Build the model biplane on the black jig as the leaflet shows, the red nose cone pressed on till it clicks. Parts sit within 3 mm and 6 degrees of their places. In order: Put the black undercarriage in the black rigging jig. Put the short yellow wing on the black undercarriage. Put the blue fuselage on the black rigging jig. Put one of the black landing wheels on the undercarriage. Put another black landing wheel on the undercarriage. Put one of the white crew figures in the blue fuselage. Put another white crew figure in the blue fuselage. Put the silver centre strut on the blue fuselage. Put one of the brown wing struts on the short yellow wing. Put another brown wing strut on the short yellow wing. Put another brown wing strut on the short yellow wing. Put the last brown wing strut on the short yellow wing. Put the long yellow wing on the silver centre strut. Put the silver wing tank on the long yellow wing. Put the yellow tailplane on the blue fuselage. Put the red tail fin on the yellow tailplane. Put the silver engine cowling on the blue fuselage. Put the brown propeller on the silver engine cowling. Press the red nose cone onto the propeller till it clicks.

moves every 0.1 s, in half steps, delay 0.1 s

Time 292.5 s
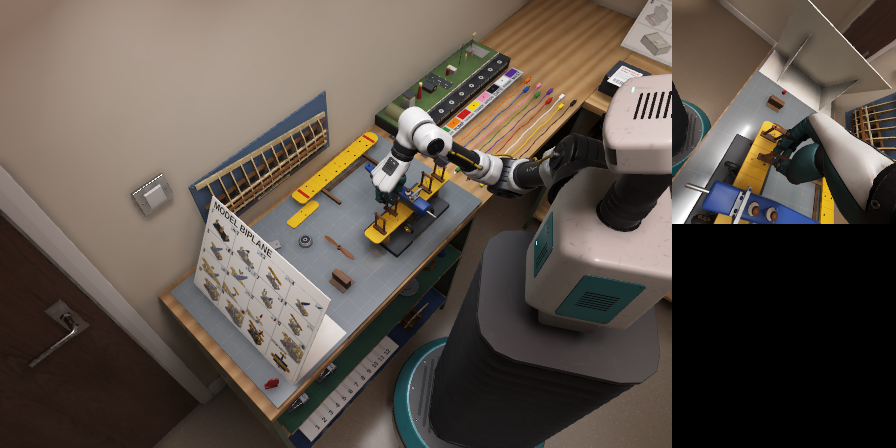C555 R525758448512599509424515436000t515537624i524551625m506554625r490543556l478542551e602749457

R506510497
hold
hold
hold
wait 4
R497498496
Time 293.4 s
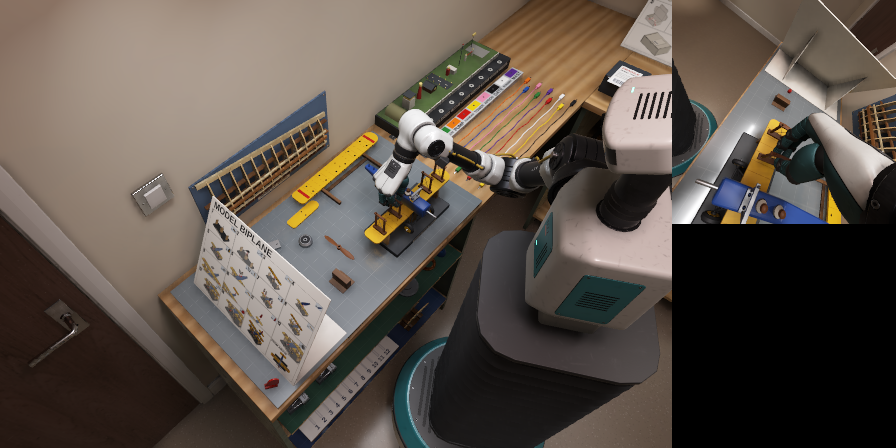C555 R526759448513599508425515436000t515537624i524551625m506554625r490543556l478542551e603750457

hold
hold
hold
R500500498500506500500
R500502498498510502500
R500506498498510502500
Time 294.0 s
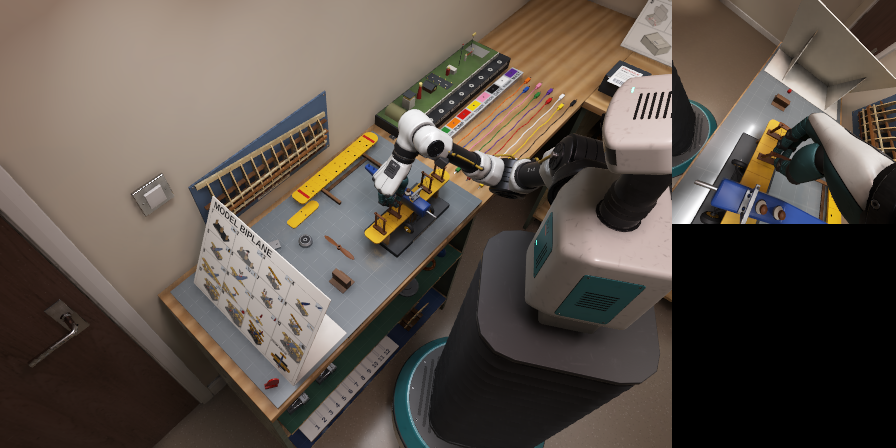C555 R526760448513599508423515438000t515537624i524551625m506554625r490543556l478542551e604750456

R500510498500504500500
R499510496
R499508496
R500508498
R500508498
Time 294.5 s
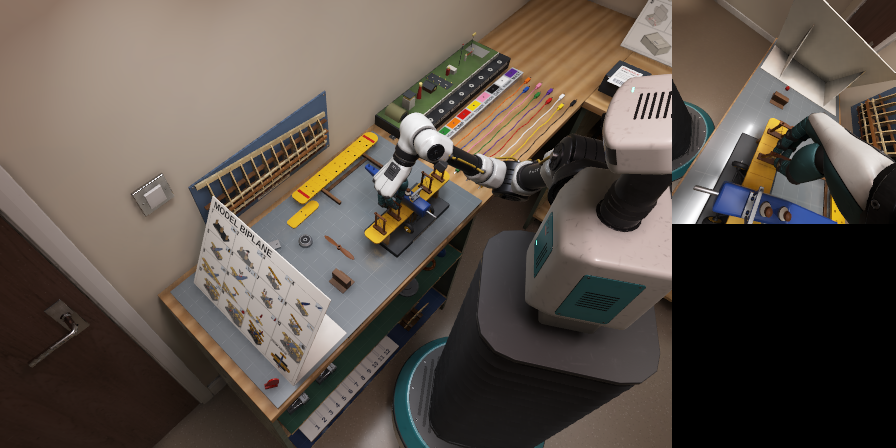C555 R526762448513599507421515440000t515537624i524551625m506554625r490543556l478542551e605751455

hold
hold
hold
Rt502506498i499496499m500498499
Rt500501500i500499500m500499500
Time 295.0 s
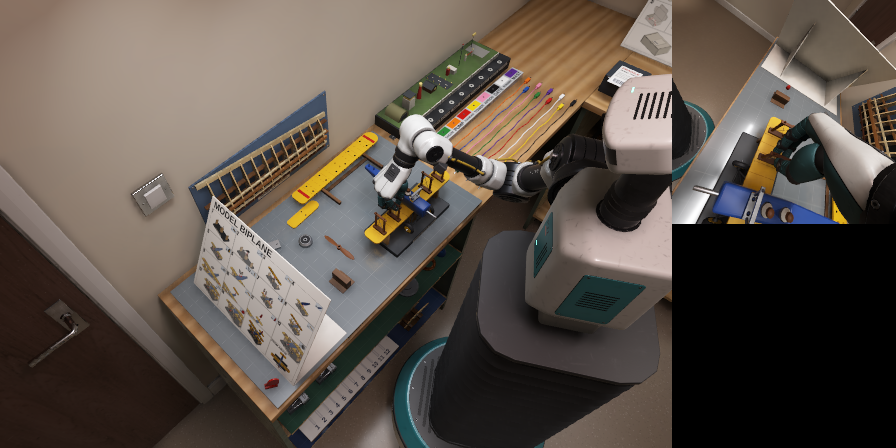C555 R526763448513599507421515440001t515537624i524552626m506554625r490543556l478542551e605751454

Rt500498500i500502500m500502500
Rt500496500i500504500m500504500
Rt500496500i500504500m500505500
Rt500497500
Rt500501500i500506500m500503500r500498504l500499504
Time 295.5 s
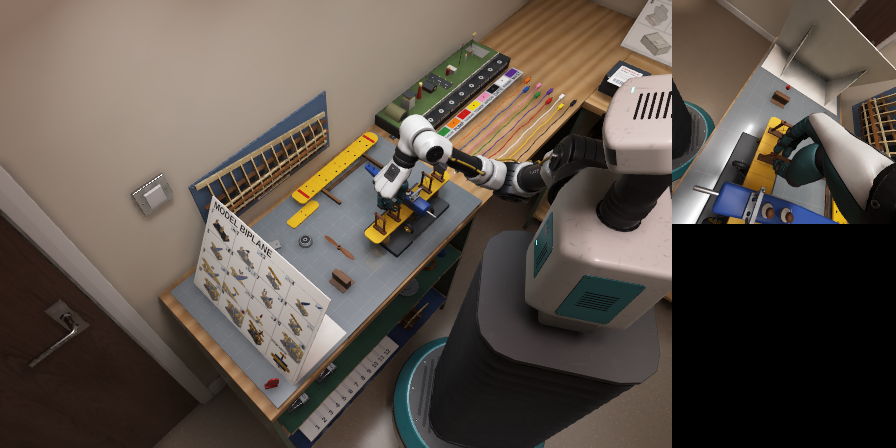C555 R526763448513599507421515440010t515532624i524556626m506559625r490543556l478542551e605751454

Rt500501500l500499503
R500496498r500498507l501498506
R500490498r500500504l500500503
R500482498r500500503l500500503
R499470496r500500502l500500502
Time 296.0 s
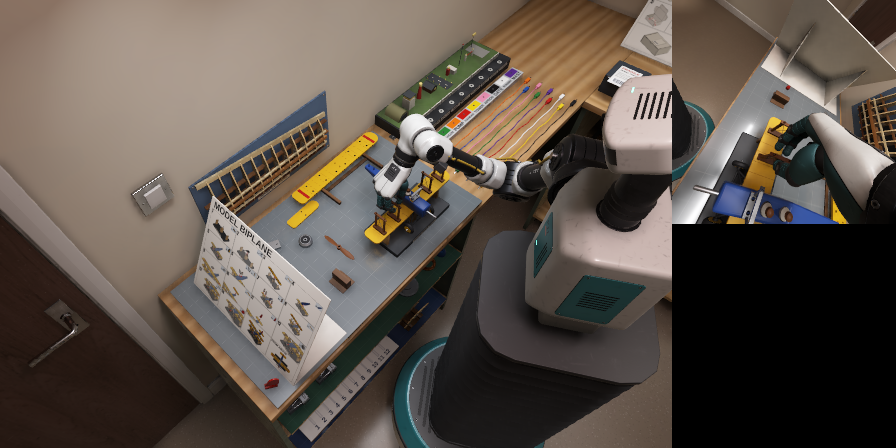C555 R526762448513599507421515440013t515533624i524561626m506560625r490541563l478540557e605751455

R499466496r500500502
R498470498r500500502
R500480498r500500502l501500501
R500488498
Rr500499501
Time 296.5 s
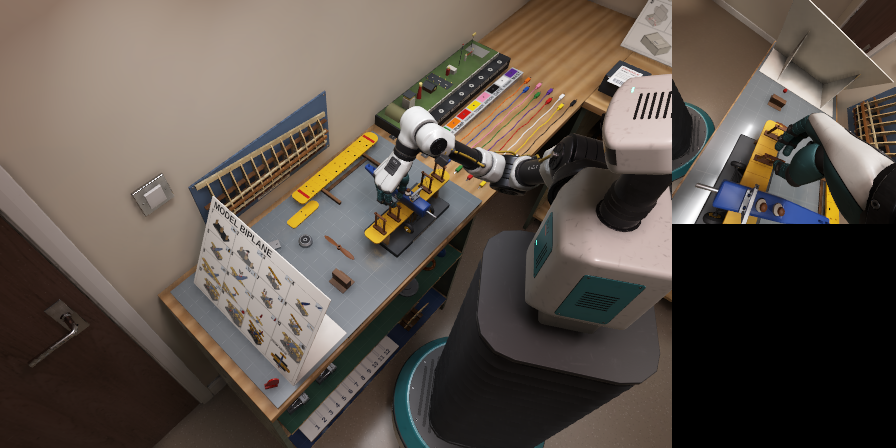C555 R526756448513599507421515440013t515533624i524561626m506561625r490541565l479540559e603748458

Rl500499501
hold
Rt500494500i500506499m500506500
R496498503500504500500t500482500i500518499m500518500
R492498514500510502500t500471500i500524500m500527500
R487498527500518502500i500523500m500523500
R485498537501524504500
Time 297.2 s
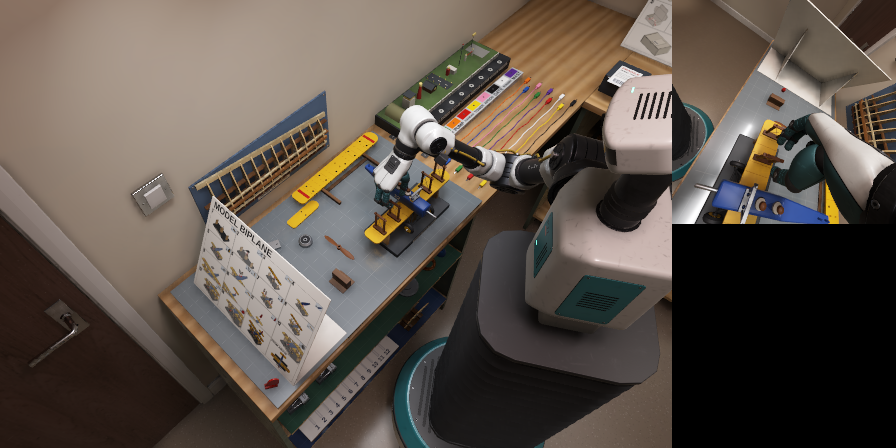C555 R525756450513599506419514443053t515513625i524580626m506581625r490540566l478539560e604747460

R479498551503532504500
R476498559503536504500
R473496564501540504500
R474496566501540506500
R472496566503542506500
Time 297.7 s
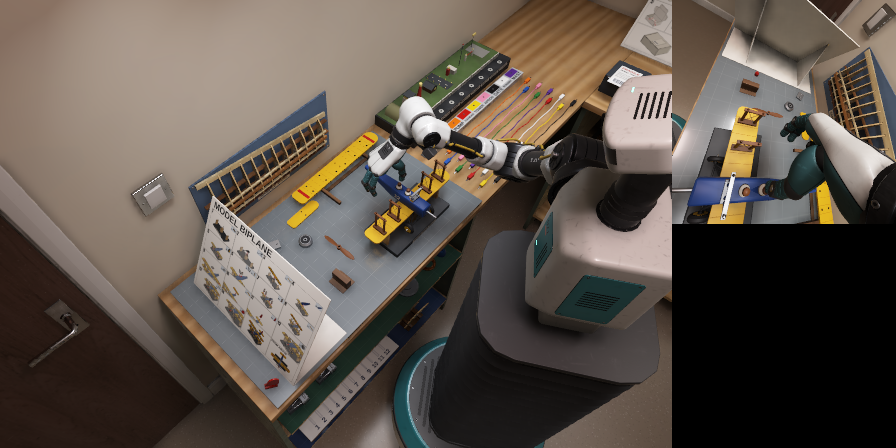C555 R519756464511599503406512469072t515503624i524590625m506590625r490540566l479539560e606742466

R472498566503542506500
R472498566503542506500
R474498568503542504500
R474498566503540504500
R474500566503540506500
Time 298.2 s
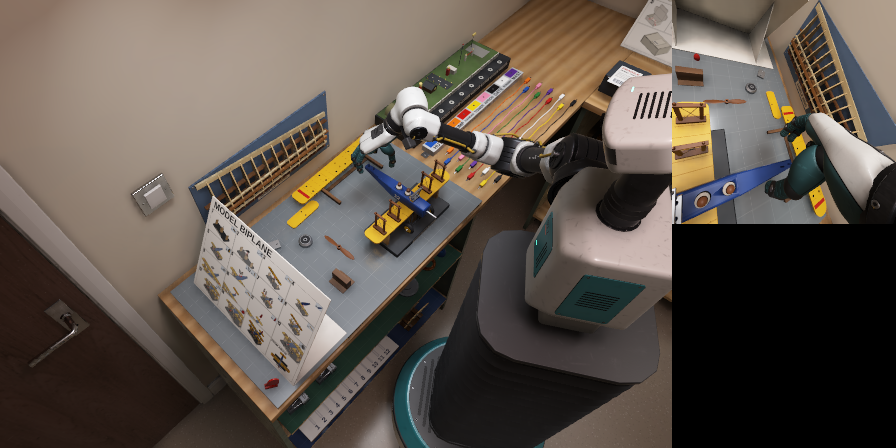C555 R512756481508600501400508504072t515503624i524590625m506590625r490540566l479539560e602741466

R474506566503542506500
R474516566503542506500
R474532566503542504500
R474546566503540504500
R474558566503540506500
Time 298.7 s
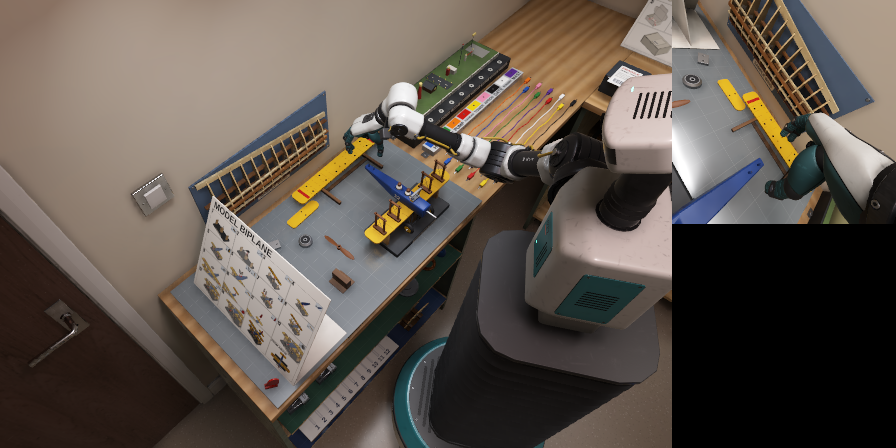C555 R505761498505600499408504539072t515503624i524590625m506590625r490540566l479539560e594743462

R473566564503540506500
R471572564503536504500
R467570561503530504500
R465566555503522504500
R468560547503516504500
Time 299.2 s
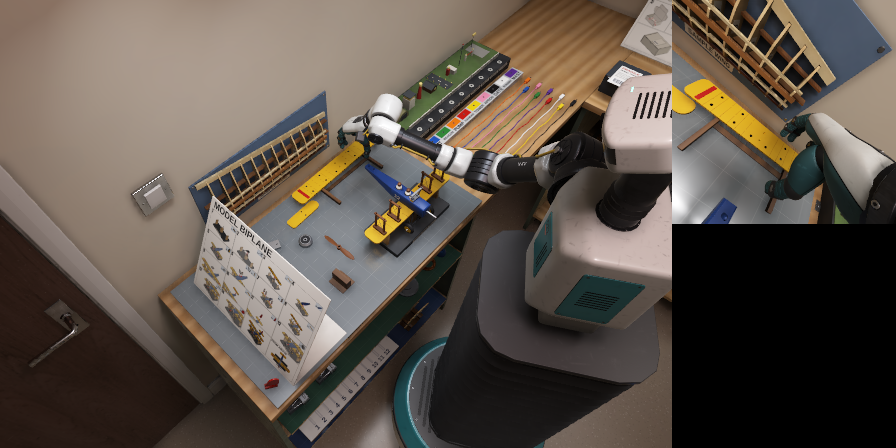C555 R497778514501600499423501564072t515503624i524590625m506590625r490540566l479539560e581744456

R474548533502510502500
R481536520
R489522508
R498512500
R500504498
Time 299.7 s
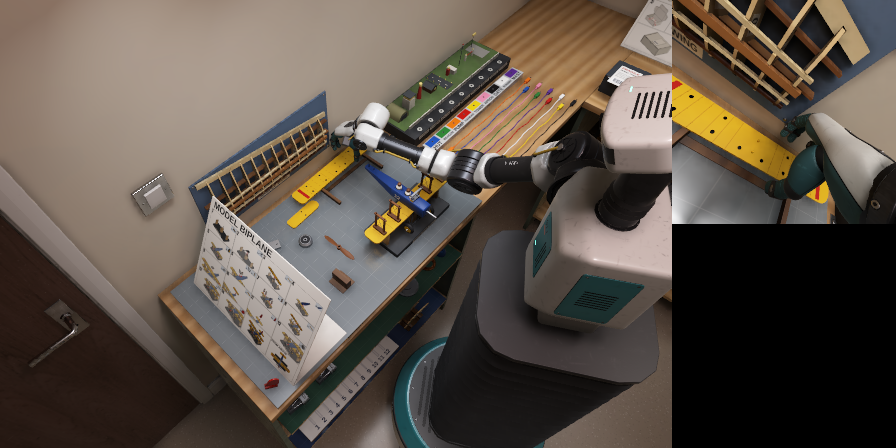C555 R492788521500600500427500568071t515503624i524590625m506588625r490540566l479539560e574741455

Rm500502500
Rm500502500
R500496498
hold
R500500498
R500508498m501503499
R500518498498498498500
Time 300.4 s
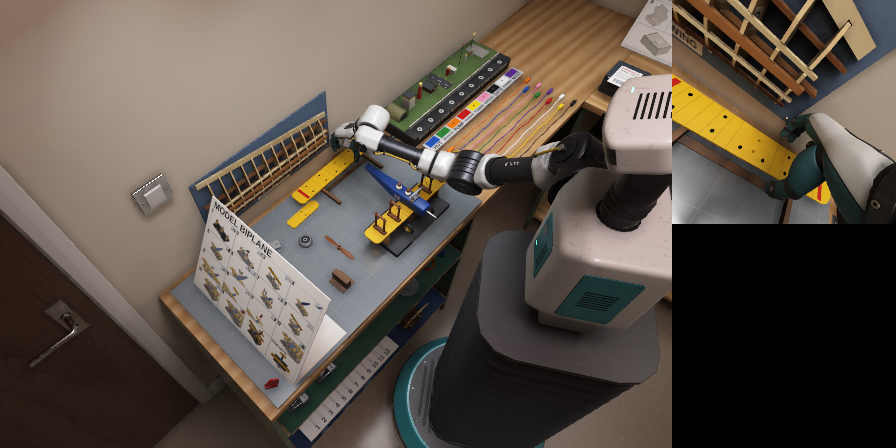C555 R492789521500600501427499568071t515503624i524590625m506589625r490540566l479539560e574741454

R498526498
R498526498m500503500
R498522498
R498514500m499504500
hold
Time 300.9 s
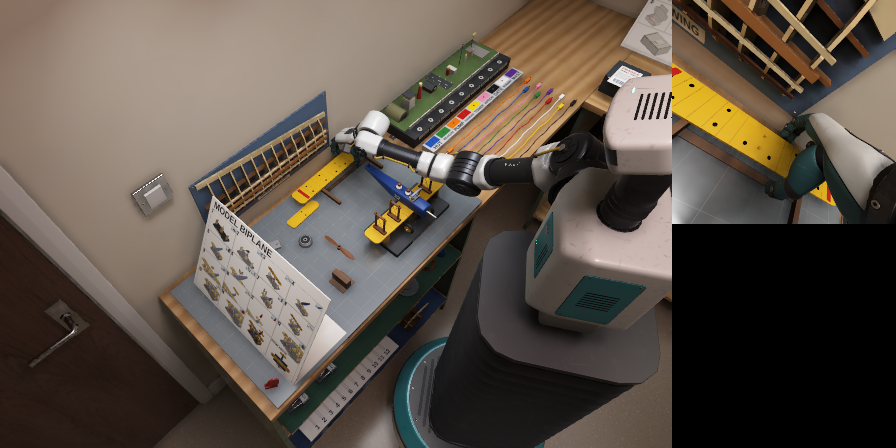C555 R492795521500600500426500568072t515503624i524590625m507590625r490540566l479539560e572741453

hold
hold
Rt500513500i500487500m500489500
Rm500488500
Rt500512500i500488500m500488500
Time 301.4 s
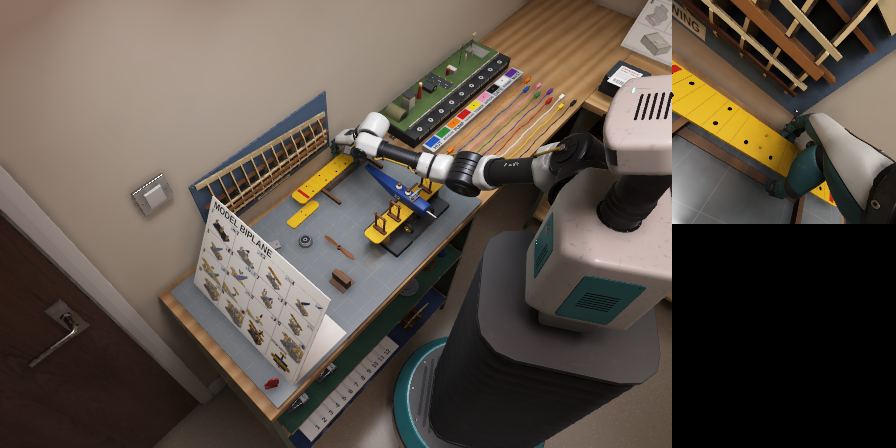C555 R492796521500600500426500568055t515512624i524581625m506582626r490540566l479539560e572740453

Rt501501500i499500500m500500499
Rt501509499i499498500m500500499r500501498l500501498
Rt502518498i499494499m500496498r500500497l501500497
Rt501520498i499491499m500493499l501501497
Rt501520497i499487498m500489498r500500497l501501497
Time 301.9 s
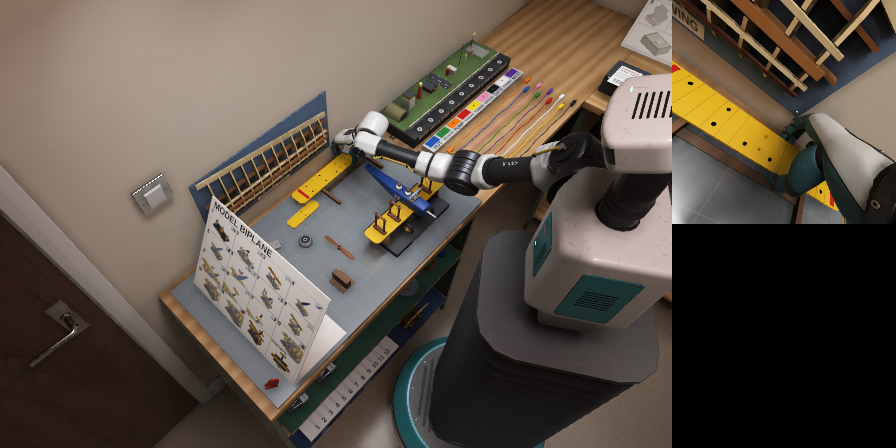C555 R492796521501600499426501568051t515515624i523581625m507581625r490540563l479539557e571740453

Rr500500497
Rl500500498
Rt501520497r500500497l500500498
hold
Rr500501497l500501498
hold
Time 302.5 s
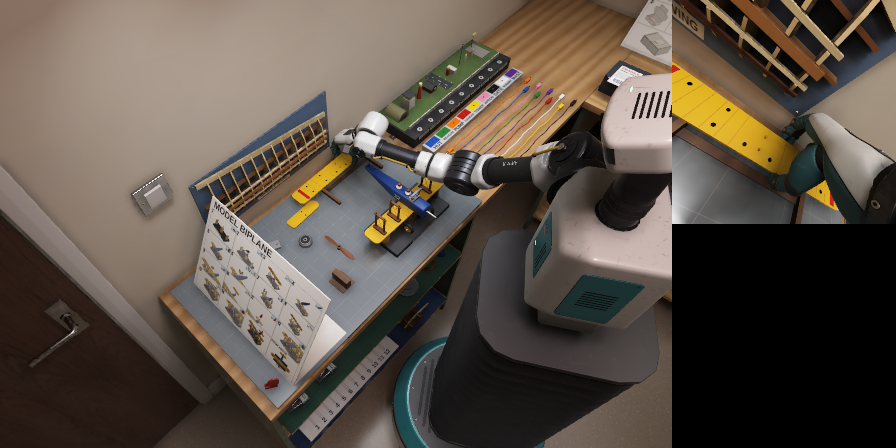C555 R492796521501600499426501568051t514514624i523580625m507580625r490541558l479541553e571740453

hold
R504494497r500501498l500501498
hold
R504494497
Rr499501499
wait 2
R502492498
R502488498
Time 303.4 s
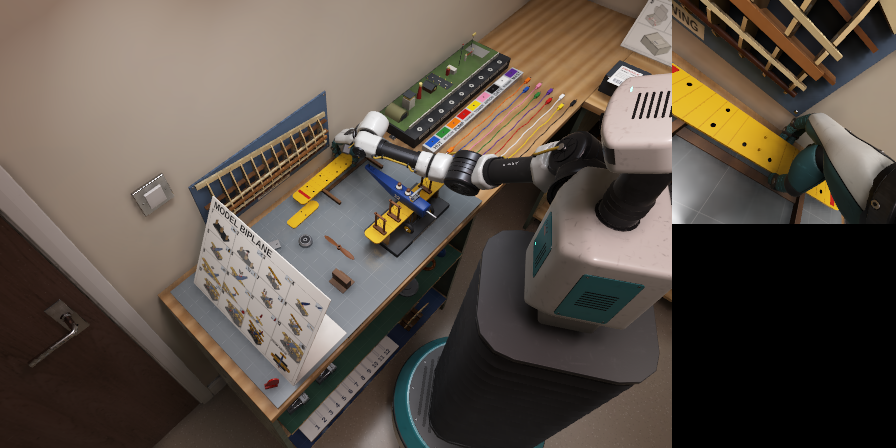C555 R492796521501600499426501568051t514514624i523580625m507580625r490542556l478542551e572740453

R504480497
R505472495
R508460490
R515452483
R524442473500498502500
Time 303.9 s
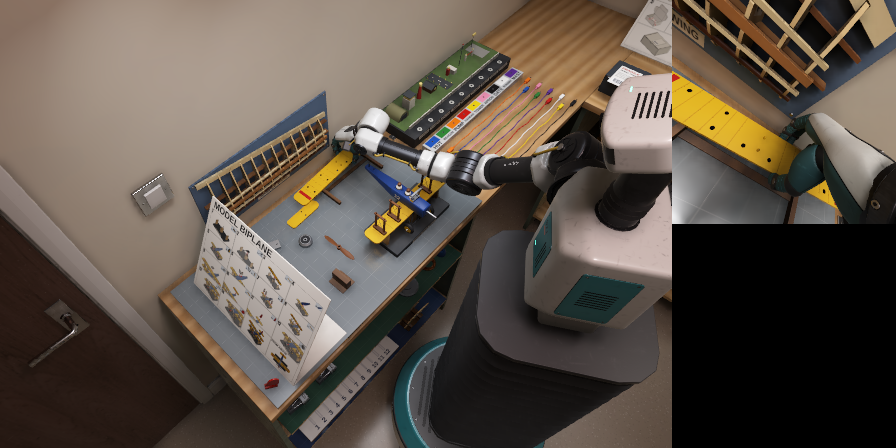C555 R493790520501600500426501568051t514514624i523580625m507580625r490542556l478542551e576742454

R530434464
R534424455498496502500
R535420449496496503500
R535412447497496505500
R531412449497494505500
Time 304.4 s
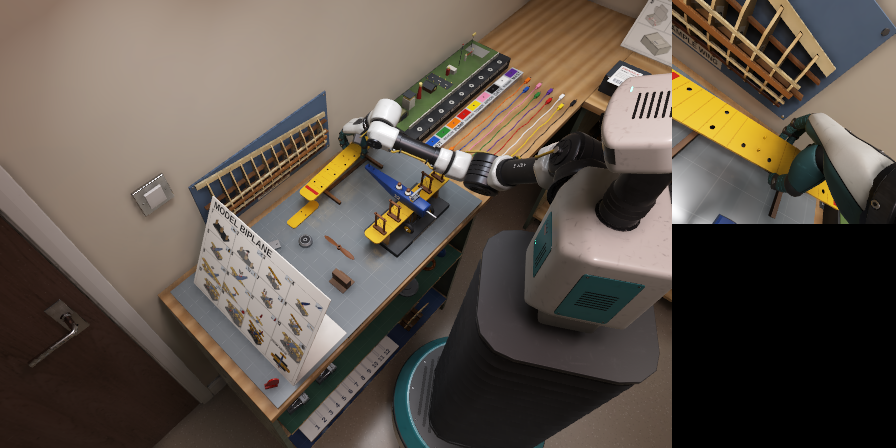C555 R501774511498600499425499566051t514514624i523580625m507580625r490542556l478542551e590746458

R526418454497494505500
R521432461495494505500
R515448471
R511464480
R506480487
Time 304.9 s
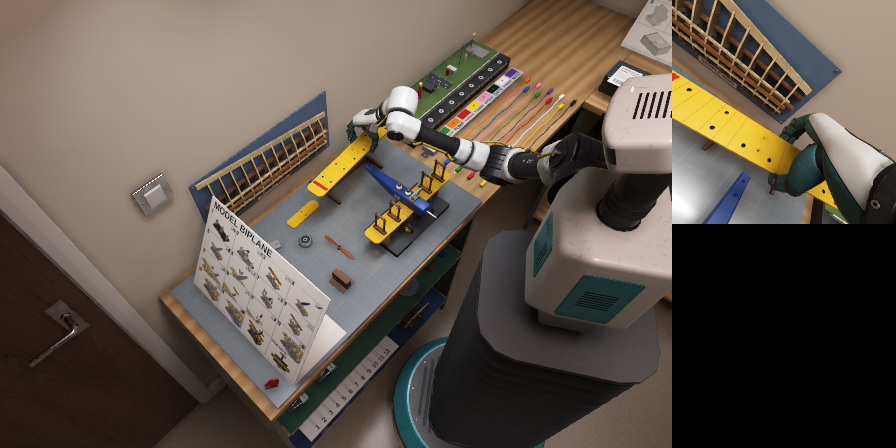C555 R506758502494600497423498563051t514514624i523580625m507580625r490542556l478542551e597743463

hold
hold
Rt502521496i500489499m499491499r500501500
hold
hold
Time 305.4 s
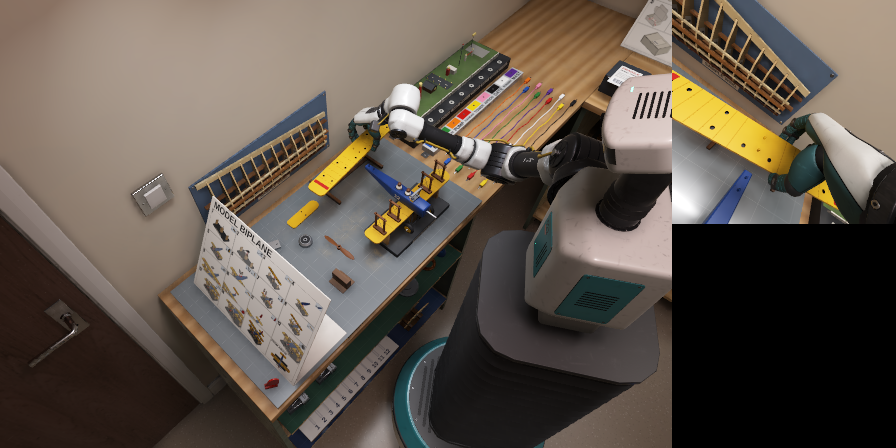C555 R507757501495600496423498563051t514514624i524580625m506580625r490543556l478542551e598743463

R500496498
R500496500500500502500
hold
R500496498
hold
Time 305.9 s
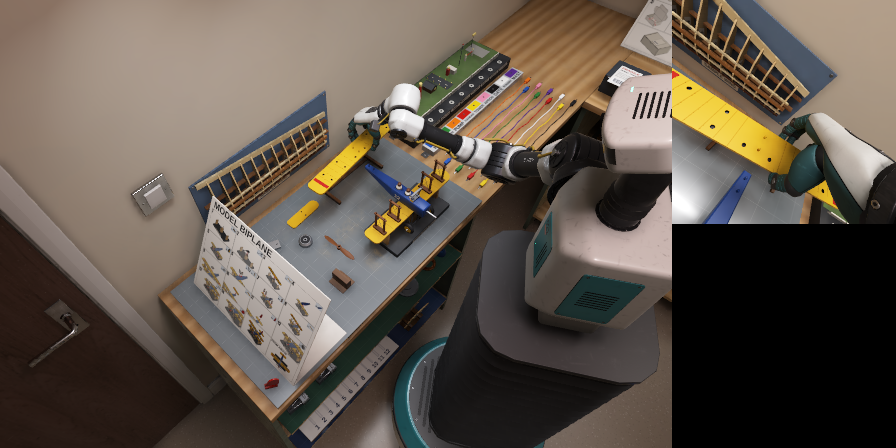C555 R506757501494600496423498563051t514515624i524580625m506580625r490543556l478542551e598743464

hold
hold
B500503495
B499512482
R501496496 B498525464
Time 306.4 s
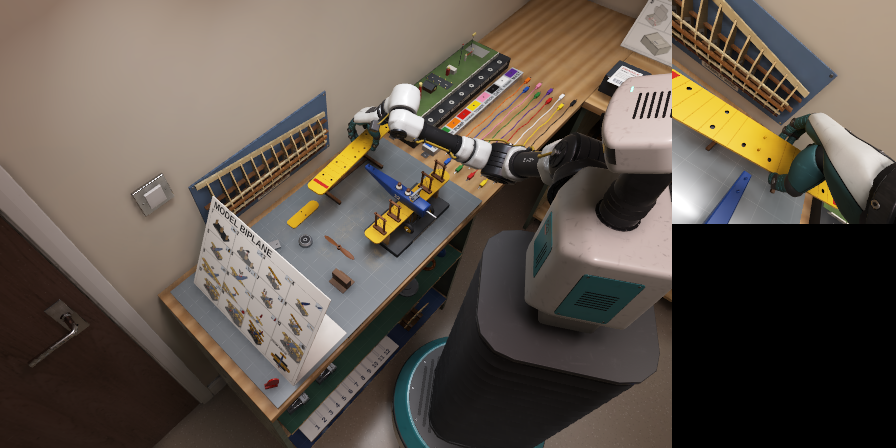C555 R507757502494600496423498564051t514515624i524580625m506580625r490543556l478542551e599743462

B497537448
B497543439
B497544436
B498538444
B498530456
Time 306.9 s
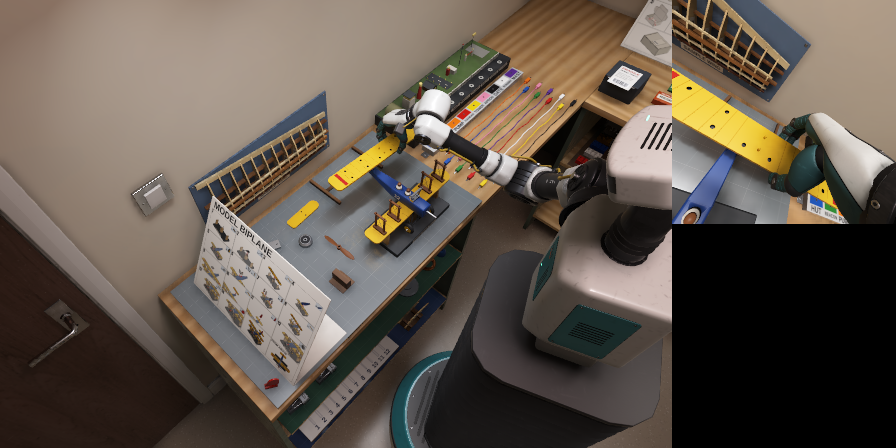C555 R531756496493600498437497578051t514515624i524580625m506580625r490543556l478542551e614743440

B499517474
hold
hold
hold
hold
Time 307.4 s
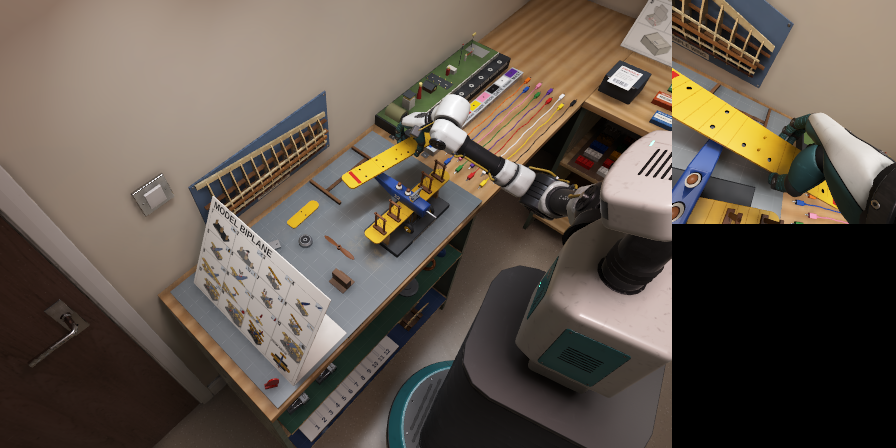C555 R539757497493600498442498582051t514515624i524580625m506580625r490543556l478542551e618743436

hold
hold
hold
hold
hold
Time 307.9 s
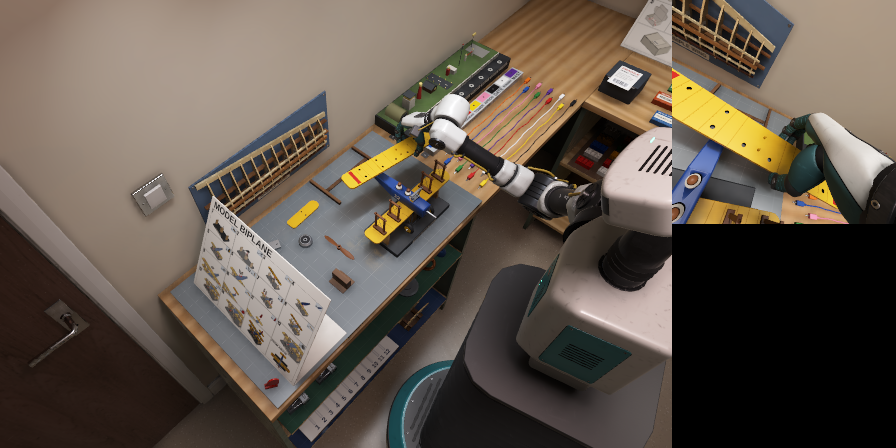C555 R539757496493600498442497581051t514515624i524580625m506580625r490543556l478542551e617743436

hold
hold
hold
hold
hold
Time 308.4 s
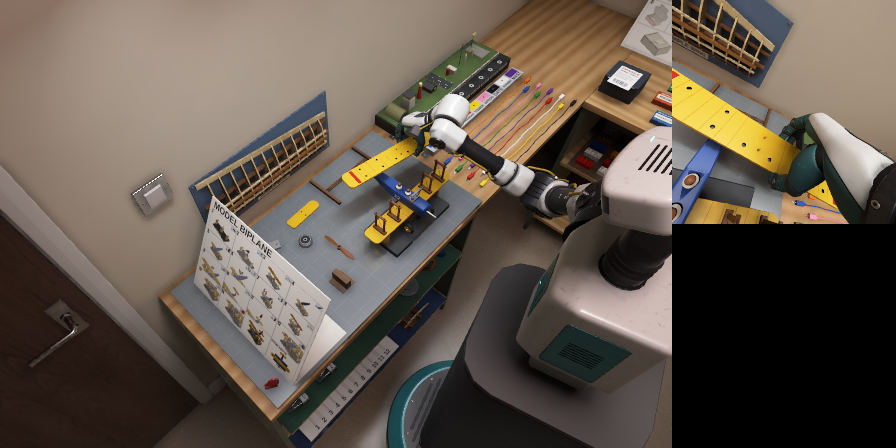C555 R539757496493600498442498581051t514515624i524580625m506580625r490543556l478542551e617743436

hold
hold
R502494487500498500500
R505490473500496500500
R508486454498492498500
R511484439498490498500
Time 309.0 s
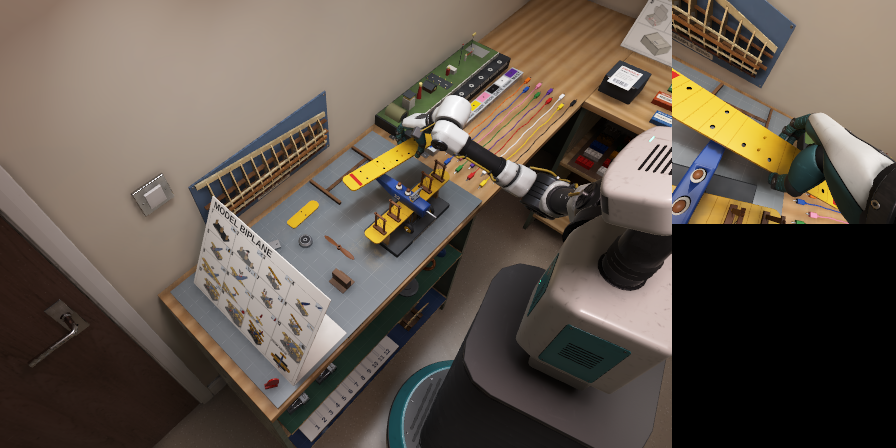C555 R540756492494600498440498580051t514515624i524580625m506580625r490543556l478542551e620743436

R514482422496486499500
R518480409496486499500
R517484414496486499500
R512492424498486498500
R508498444498490498500t503520496i498487498
